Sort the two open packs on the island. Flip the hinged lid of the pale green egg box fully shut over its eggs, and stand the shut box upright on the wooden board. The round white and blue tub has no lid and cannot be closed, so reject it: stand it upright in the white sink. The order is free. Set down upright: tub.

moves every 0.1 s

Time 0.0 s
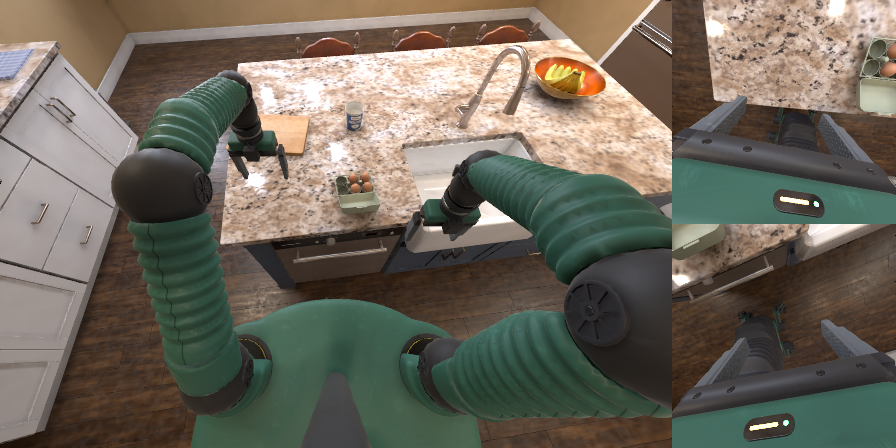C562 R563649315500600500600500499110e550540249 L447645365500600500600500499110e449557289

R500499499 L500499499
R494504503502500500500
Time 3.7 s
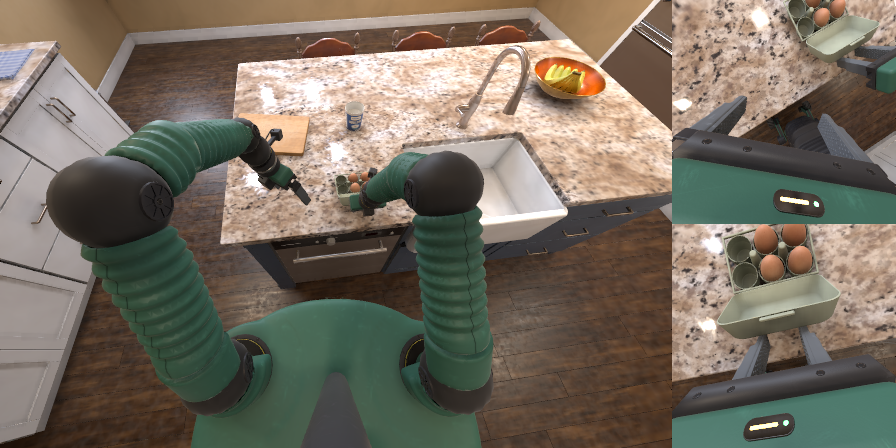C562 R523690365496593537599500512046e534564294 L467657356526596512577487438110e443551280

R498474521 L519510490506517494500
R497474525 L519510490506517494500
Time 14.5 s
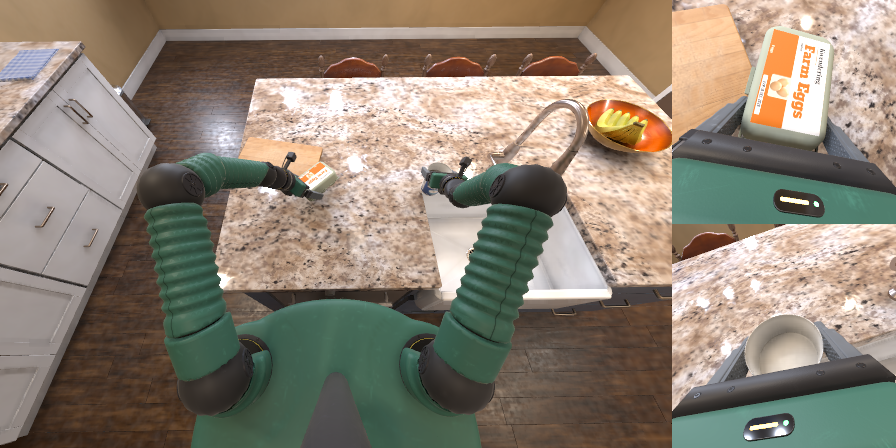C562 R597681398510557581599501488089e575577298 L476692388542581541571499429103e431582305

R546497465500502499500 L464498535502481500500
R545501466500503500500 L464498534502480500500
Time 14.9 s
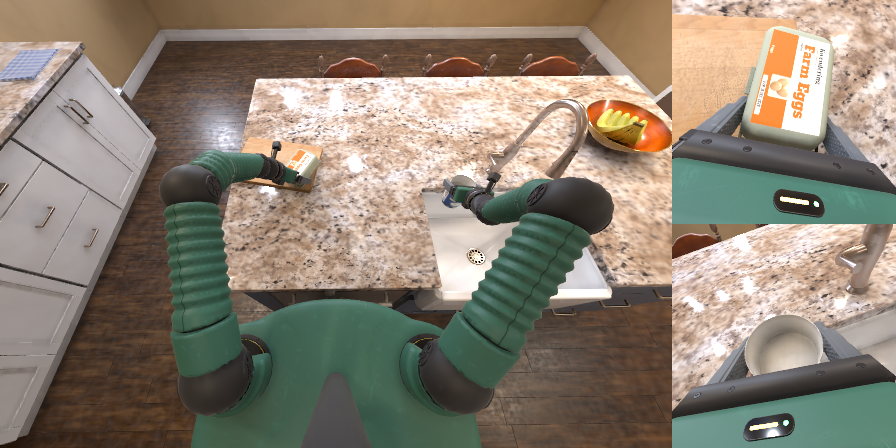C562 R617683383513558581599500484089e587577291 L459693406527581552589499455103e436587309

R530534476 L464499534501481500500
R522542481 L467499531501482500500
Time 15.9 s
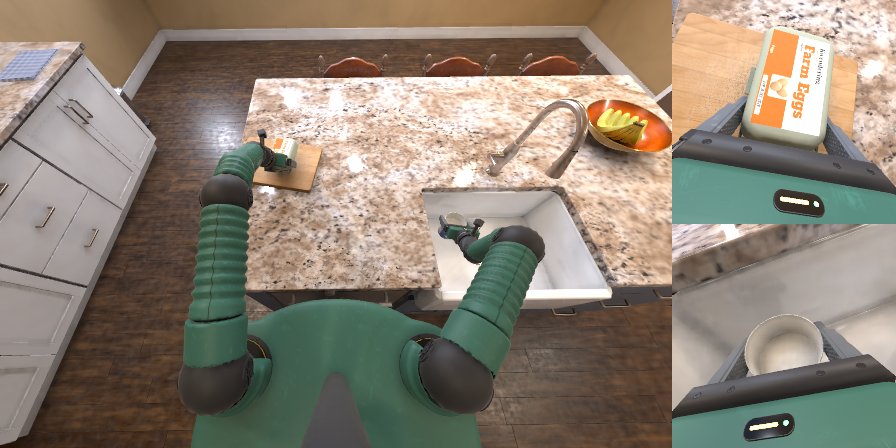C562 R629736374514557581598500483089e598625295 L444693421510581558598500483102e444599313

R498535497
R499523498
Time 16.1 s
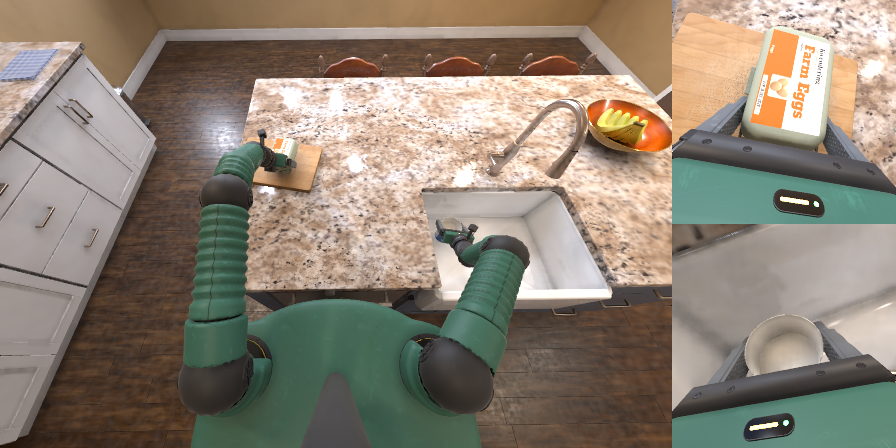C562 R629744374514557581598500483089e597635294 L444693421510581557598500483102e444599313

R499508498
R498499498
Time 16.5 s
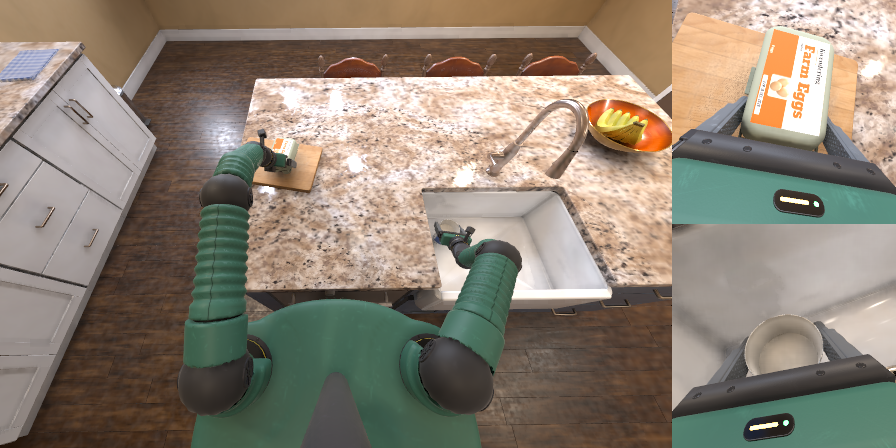C562 R629749374515557581598500482089e596638293 L444693421510581557598500483102e444599314

hold
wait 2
R498495499 L498497497
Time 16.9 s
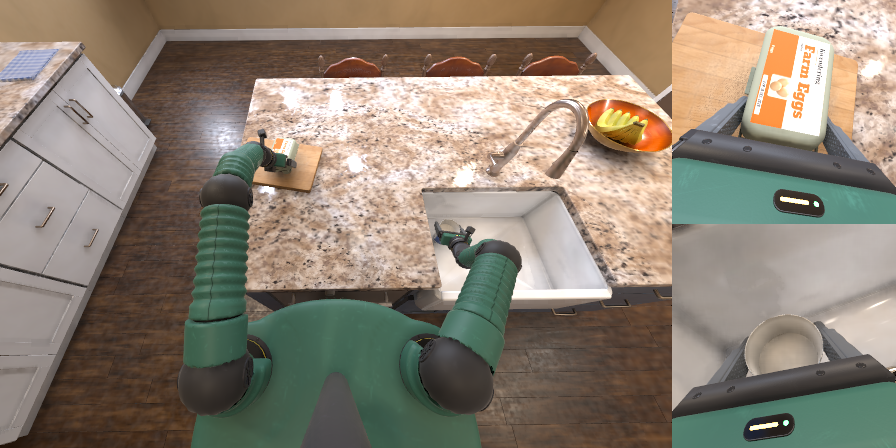C562 R629749374515557581598500482089e596638293 L444693421510581557598500483102e444599314

L497496497
R498495499
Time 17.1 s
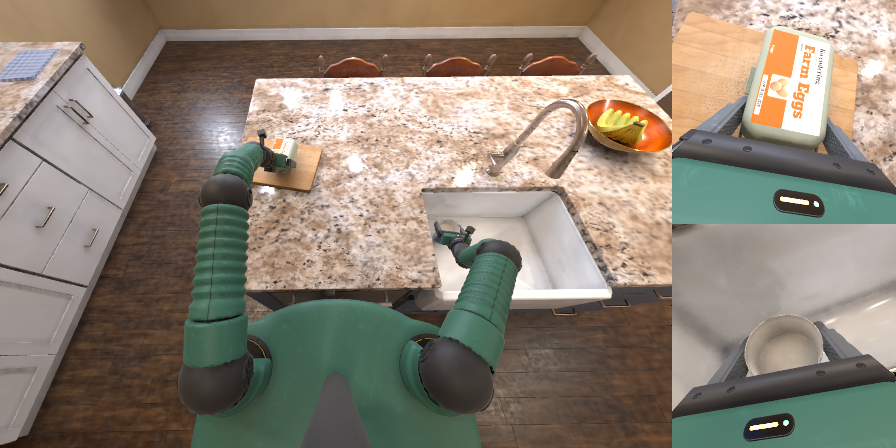C562 R629748374515557581598500482089e596638293 L443693421510581557598500483102e444598313

hold
hold
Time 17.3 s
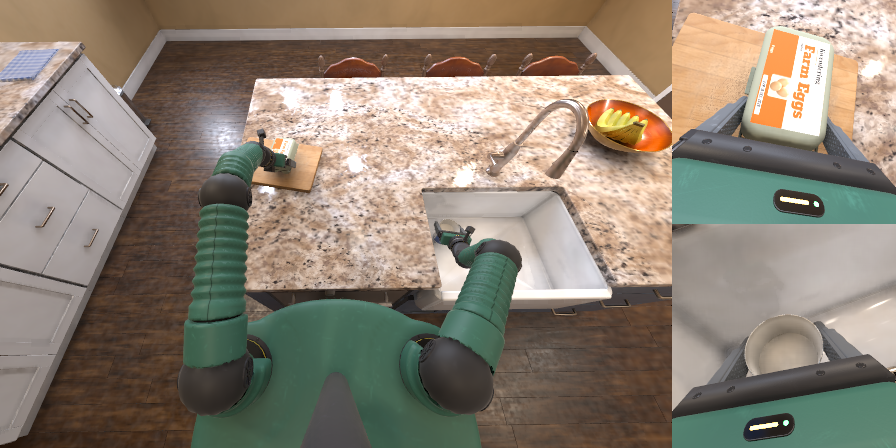C562 R628748374515557581598500482089e596638293 L443693421510581557598500483102e444598313

R499503498 L499505498
R499509498 L499512498
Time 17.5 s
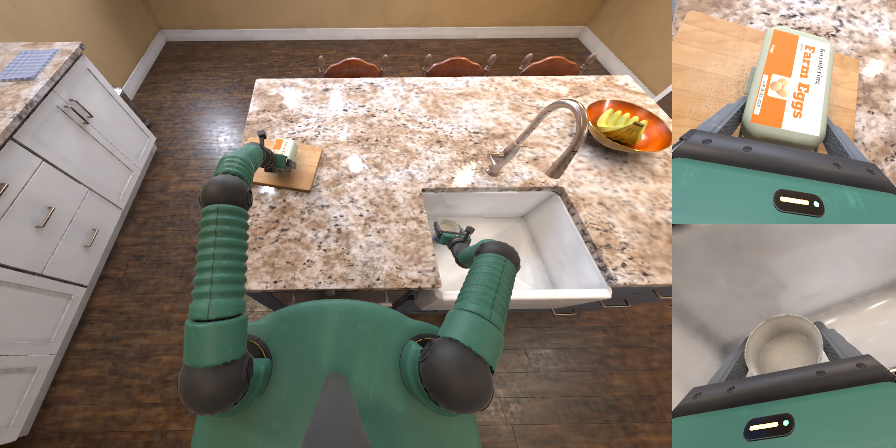C562 R628750374514557581598500482089e596639293 L443695421510581557598500483102e444599314

R498510498 L499513499
R499506499 L499508499
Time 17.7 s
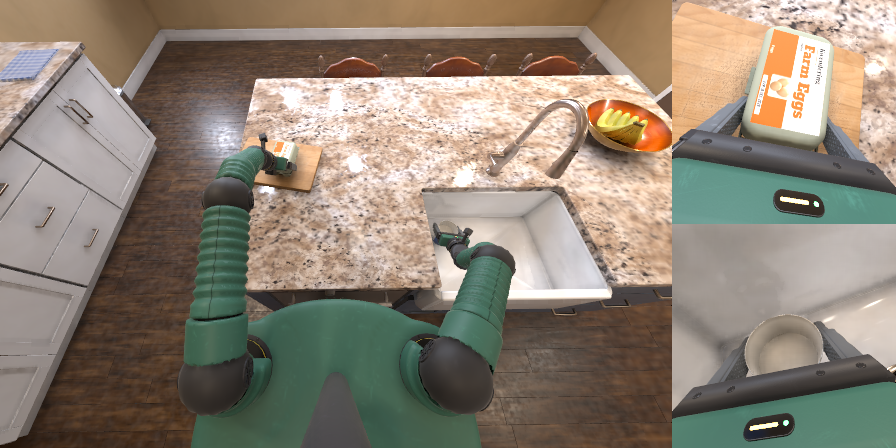C562 R628753374515557581598500482089e595643292 L443698421510581557598500483102e444602314

L499502498
R499499497500500500521 L499500497501500500510
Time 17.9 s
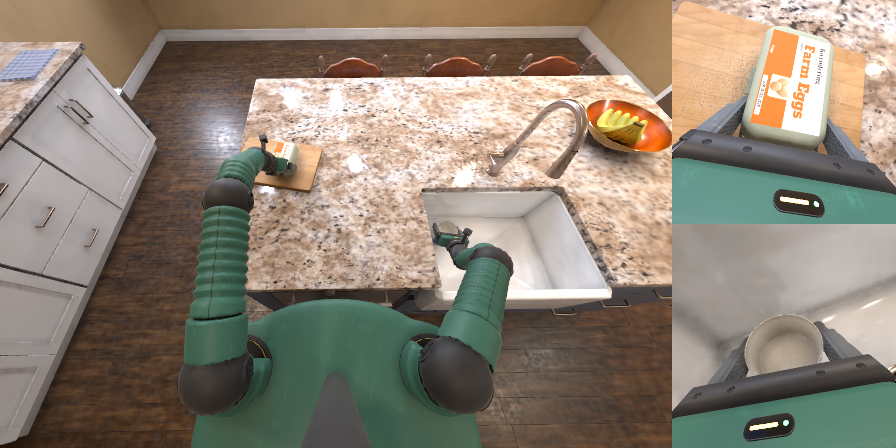C562 R629753375515557581598500482089e595644292 L443699421510581558598500483103e444603315

hold
L499500498500500500500
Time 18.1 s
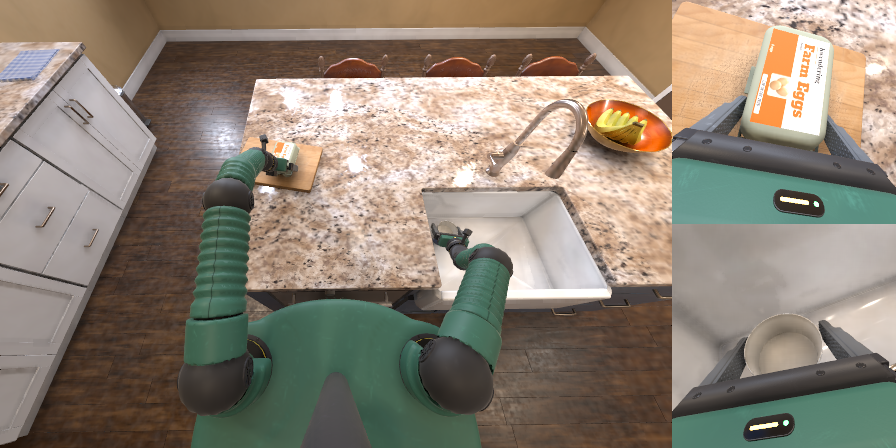C562 R629753375515557581598500482109e595645292 L444699422510581558598500483110e444603315

L499499499
R499497499 L499497498
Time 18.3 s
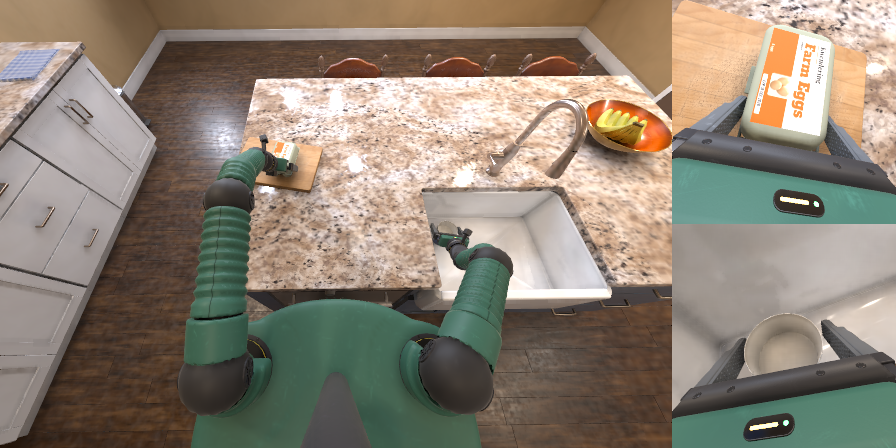C562 R629753374515557581598500482110e595645292 L444699422510581558598500483110e444603315

R498488495 L498488492
R497477489 L497479485
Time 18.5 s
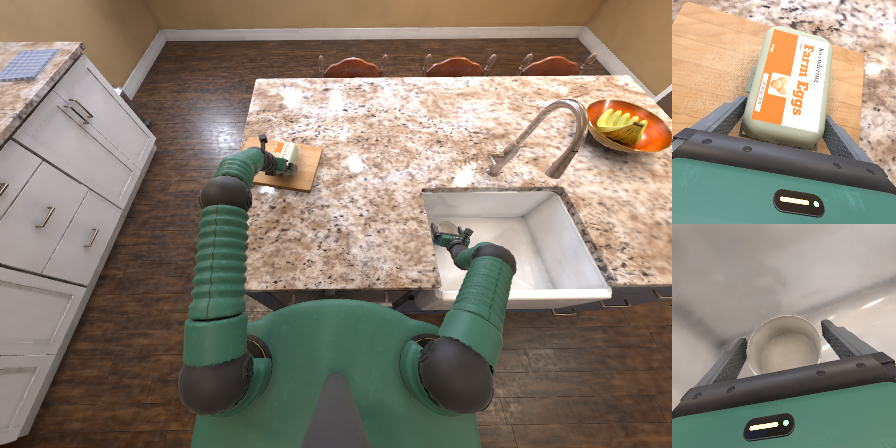C562 R628751373515557581598500482110e596642292 L443697420510581558598500483110e443601314

R497468485498500500500 L496472479
R497464485496500501500 L496469477
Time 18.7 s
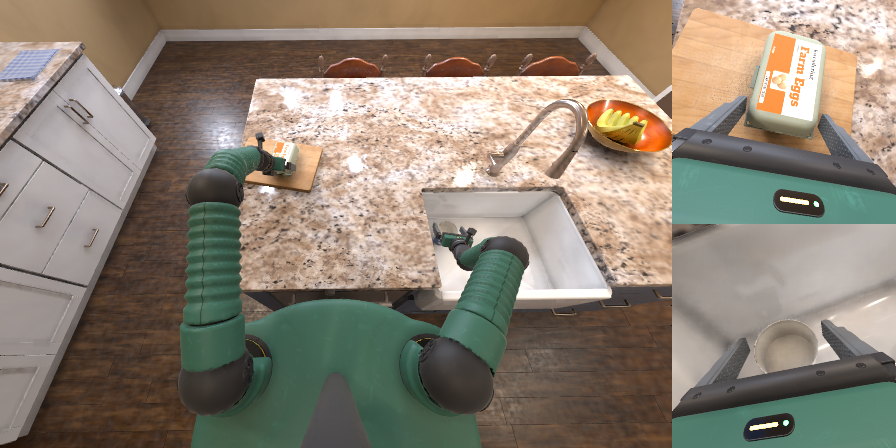C562 R628744370515559580598500482110e597634294 L443691416510581558599500483110e442593312

R497462488491500502500 L495464477
R496463490486499503500 L495461478
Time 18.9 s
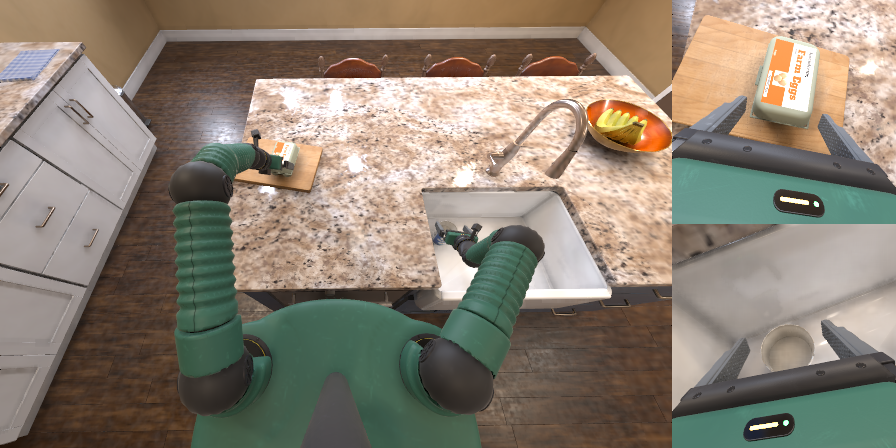C562 R628736368514564575598500482110e598622296 L442683411510581558599500483110e441584309

R497463492483499503500 L495459478
R497466492483500503500 L496460479
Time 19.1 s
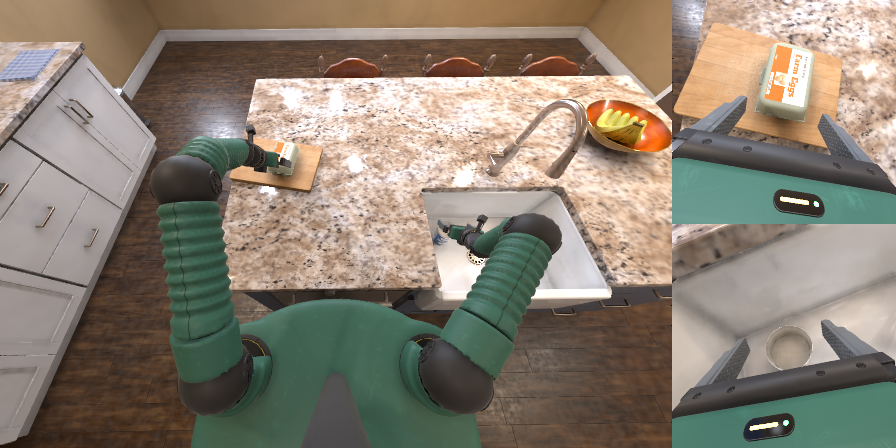C562 R627729367512573567598500482110e598610296 L441675407510581558599500483110e440576304

R497470493485500503500 L497469484
R497476493486500503500 L497480489
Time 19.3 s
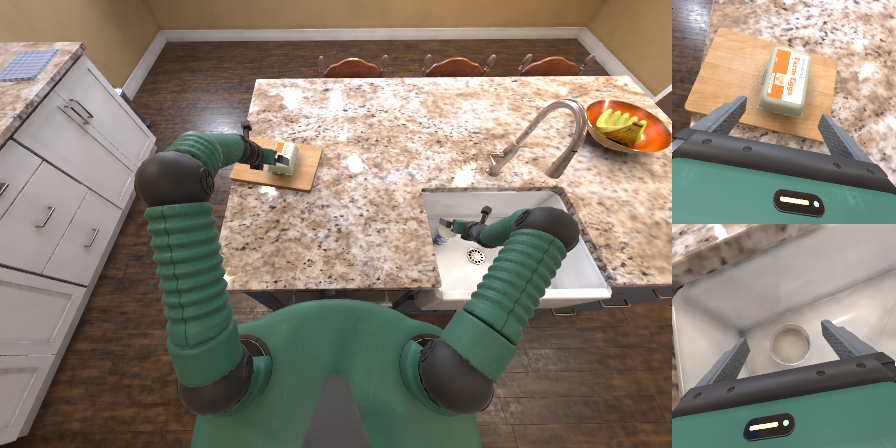C562 R627724366510580559598501482110e598602295 L441669404510581558598500483110e441570301

R496480493487499503500e531487465 L499486493e506492495
R497481495489500501500e547505448 L499491496e506496498
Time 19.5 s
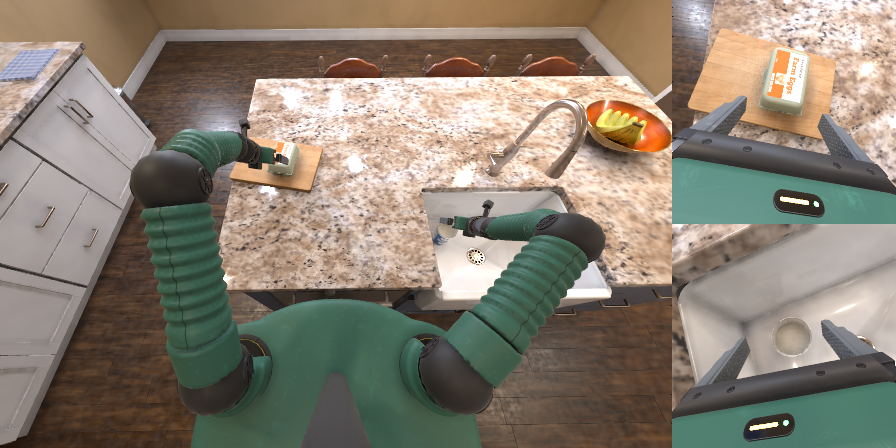C562 R626721364508585552598501483110e603598289 L441667403510581558598500483110e442568299

R505475497491501499500e544513447
R502474494491500501500
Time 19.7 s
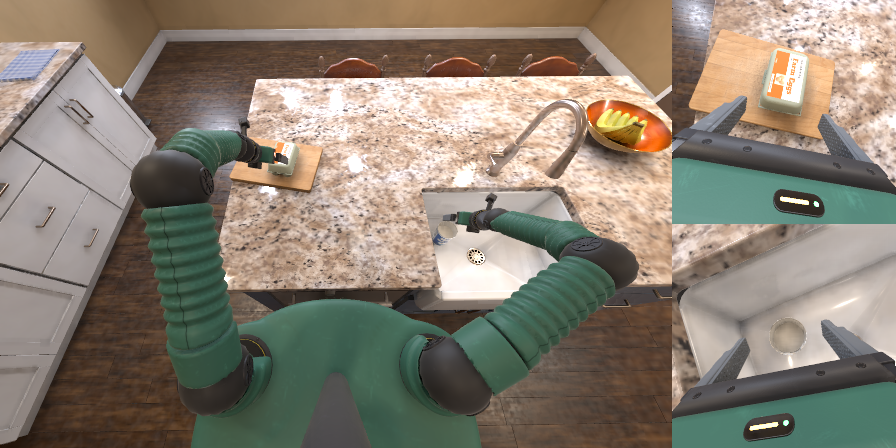C562 R627716364509588546598499482110e611600278 L440666403510581558598500483110e442567299

R499476494490499503500
R496475494488499503500
